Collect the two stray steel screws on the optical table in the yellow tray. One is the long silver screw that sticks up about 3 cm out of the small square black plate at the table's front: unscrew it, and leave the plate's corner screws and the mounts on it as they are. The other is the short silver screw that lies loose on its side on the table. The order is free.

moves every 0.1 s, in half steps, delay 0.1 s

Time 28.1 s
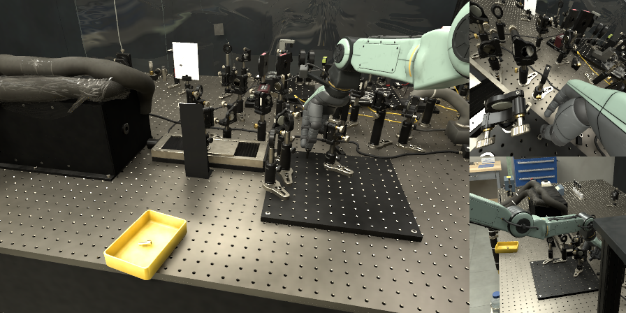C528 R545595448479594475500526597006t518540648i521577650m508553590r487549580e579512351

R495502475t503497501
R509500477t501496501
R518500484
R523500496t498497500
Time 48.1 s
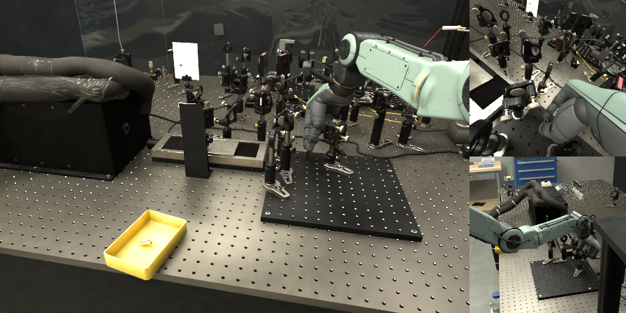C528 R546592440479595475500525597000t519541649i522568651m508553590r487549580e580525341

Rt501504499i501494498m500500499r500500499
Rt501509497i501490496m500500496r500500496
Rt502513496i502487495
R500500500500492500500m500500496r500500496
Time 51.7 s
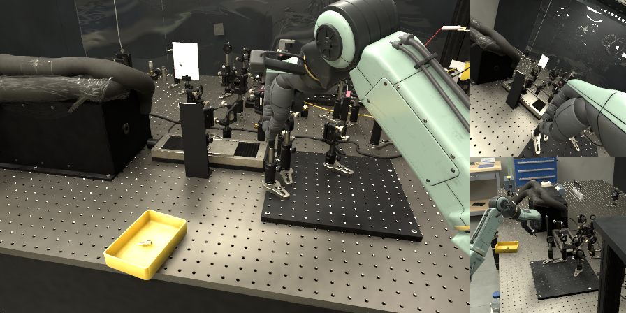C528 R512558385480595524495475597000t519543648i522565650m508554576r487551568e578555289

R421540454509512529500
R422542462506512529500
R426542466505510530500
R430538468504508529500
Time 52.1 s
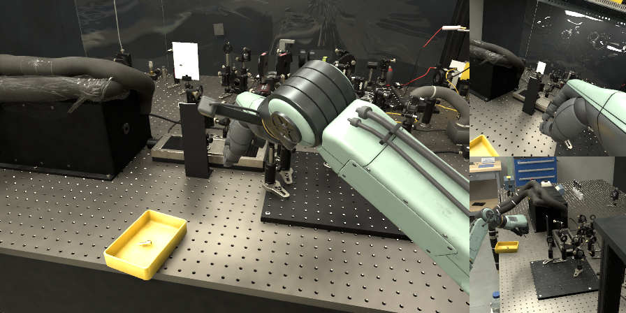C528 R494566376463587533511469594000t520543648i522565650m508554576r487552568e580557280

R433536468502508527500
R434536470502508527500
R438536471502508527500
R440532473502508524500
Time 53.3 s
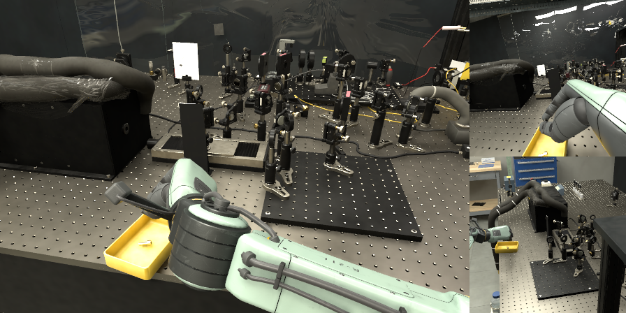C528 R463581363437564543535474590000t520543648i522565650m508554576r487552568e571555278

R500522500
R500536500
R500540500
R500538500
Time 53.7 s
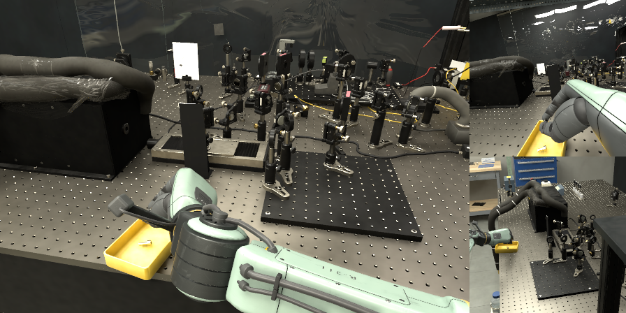C528 R463587363437565543535474590000t520543648i522565650m508554576r487552568e571555278

R500538500500498500500
R500534500
R502526499
R502518499
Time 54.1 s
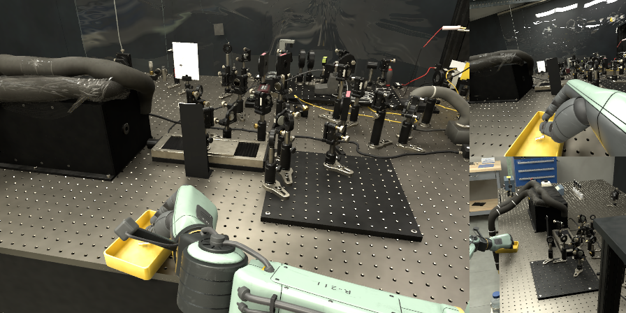C528 R463594363436564543534474590000t520543648i522565650m508554576r487552568e570555278

hold
hold
Rt503512497i501490497
Rt501505499i500496499
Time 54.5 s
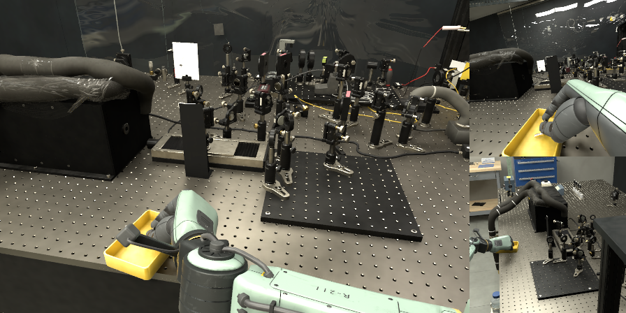C528 R463596363436564543534474590000t520543648i522565650m508554576r487552568e570555278

Rt500499500i501500500
Ri501500500
Rt500499500
Ri499501499
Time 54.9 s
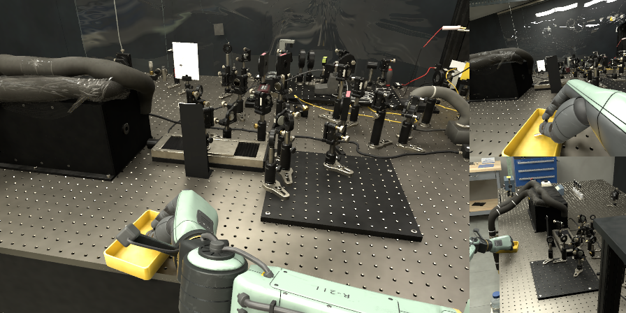C528 R463596363437564543534474590000t519541649i523567651m508554576r487552568e570555278

Rt500498499i499502499
Rt500494500i498507499m500500502r500499502
Ri499509500m500501505r500498506
Ri499507500m500498508r500497508
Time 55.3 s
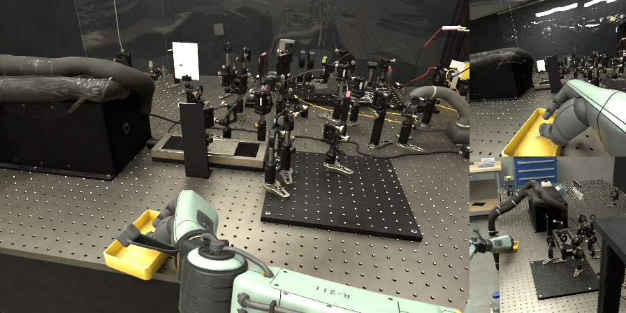C528 R463596363437564543534474590005t519538648i521570650m508554577r487551569e570555278

Rt500500501i500503500m500496507r500498508
R500488500t500502500m500499507r500499506
R500470500m500500506
R500456500r500500502
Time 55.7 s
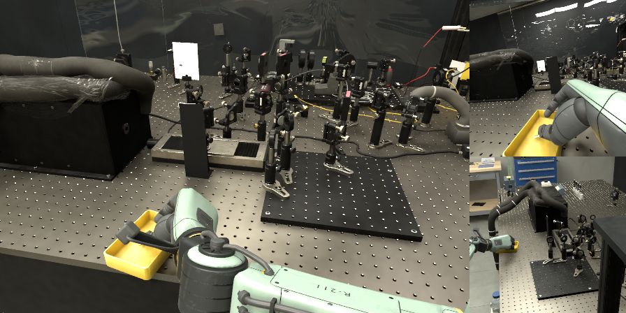C528 R463594363437564543534474590008t519537649i521575650m508552586r487549578e570555278

R500448500
R507438496
R516428488
R527424479
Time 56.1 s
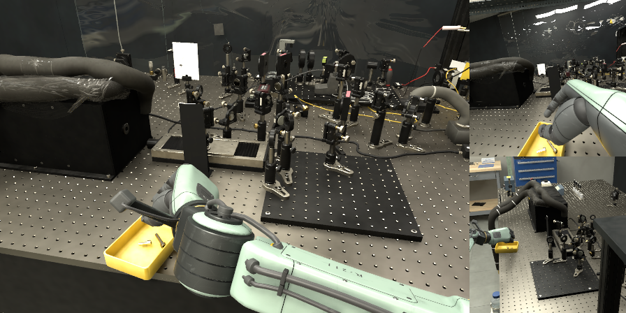C528 R465582363437565543534474590007t519537649i521575650m508552589r487549579e572555277

R537428473
R542428469
R542430469
R529452478
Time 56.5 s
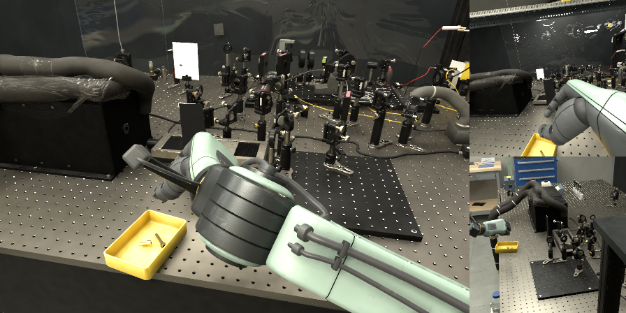C528 R473565356437565542534474590007t519537649i521575650m508552589r487549579e579557274

R512482492
hold
hold
hold
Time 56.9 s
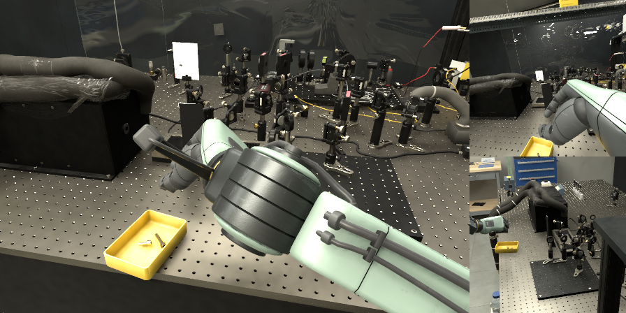C528 R475561355437565543534474590007t519537649i521575650m508552589r487549579e582558272

R500498500
hold
hold
hold
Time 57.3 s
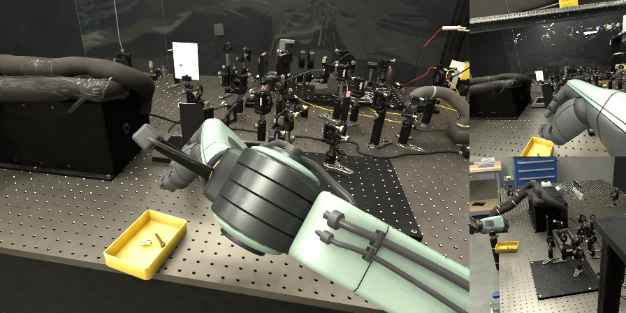C528 R475561355437564543534474590007t519537649i521575650m508552589r487549579e582557273

hold
hold
hold
hold
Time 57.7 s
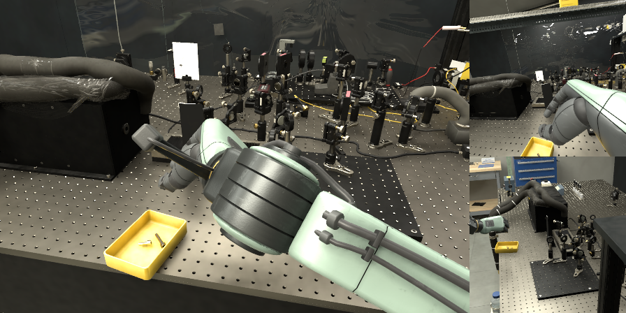C528 R475561355437564543534474590007t519537649i521575650m508552589r487549579e582557273

hold
hold
hold
hold
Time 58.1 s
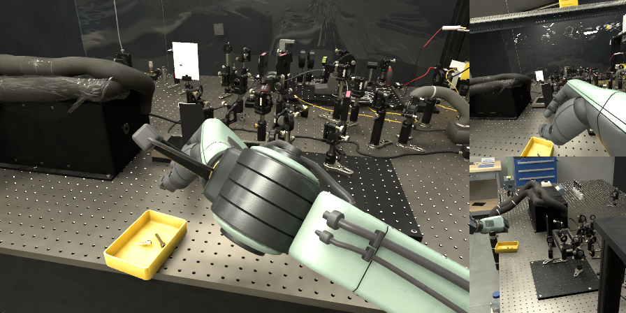C528 R475561355437564543534474590007t519537649i521575650m508552589r487549579e582557273

done
